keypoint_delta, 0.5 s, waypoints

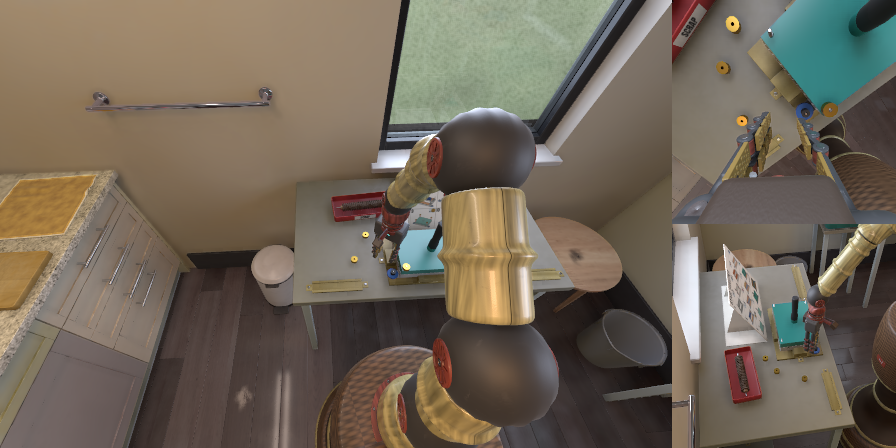R 168 832 500, 1 100 0, 82 -1 -57, 42. Base. Camera 951, 0 80 60, 100 0 0

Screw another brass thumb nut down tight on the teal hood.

R408563538487499467509499537 B500500500
